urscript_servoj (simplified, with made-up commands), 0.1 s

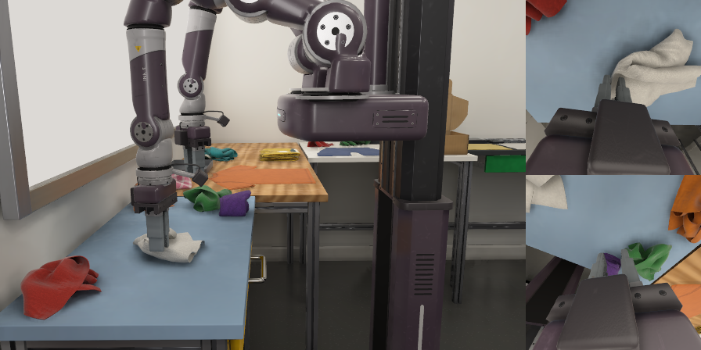R joints -9 22 45 101 -1 13 -29, 366 -140 922, -1 -1 -100, 64 -77 0, 28. L joints -5 62 5 114 -8 0 3, 393 162 839, 0 0 -100, -17 -99 0, 13. Torso joints 804. Base. Camera 183 993 1136, 0 -98 -19, -100 0 -1
right: servoj([-0.1631, 0.3861, 0.7893, 1.7555, -0.0200, 0.2207, -0.5081])
right: rq_move(178)
left: servoj([-0.0792, 1.0812, 0.0796, 1.9844, -0.1412, -0.0029, 0.0490])
left: rq_move(219)
set_torso([0.804])
set_base([0.000, 0.000, 0.0000])

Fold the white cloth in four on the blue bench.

left: servoj([-0.0761, 1.0920, 0.0814, 1.9763, -0.1425, -0.0070, 0.0470])
left: rq_move(178)
set_base([0.000, 0.000, -0.0002])
